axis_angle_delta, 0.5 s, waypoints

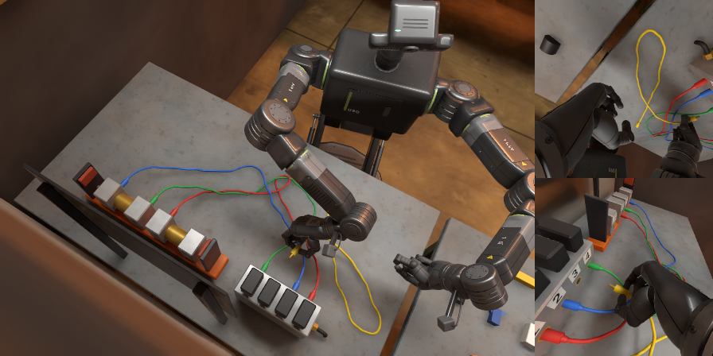R 557 -96 924, 38 -7 -92, -31 -95 -6, 3, tips 19 34 106, 18 57 107, 7 45 63, -10 43 56, -22 42 51. L 536 141 1001, -36 -86 -35, -3 -36 93, 14, tips 17 -26 107, 18 -68 108, 6 -43 74, -10 -41 66, -21 -39 60. Base. Camera 854 -111 1943, -43 -11 -90, -29 96 2

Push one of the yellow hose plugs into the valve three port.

right position: 3.3 -1.1 -2.5; rotation: -0.94 0.22 0.26 1.3; gripper: 0.0; thumb: -0.1 1.6 -0.9; index: 0.3 -1.5 -0.9; middle: 0.0 0.0 0.0; ring: 0.0 0.0 0.0; little: 0.0 0.0 0.0
left position: 0.1 0.0 0.0; rotation: 0.75 0.66 -0.03 0.1; thumb: 0.0 0.0 0.0; middle: 0.0 -0.1 -0.1; ring: 0.0 0.0 0.0; little: 0.0 0.0 0.0
base: 0.0 0.0 0.0
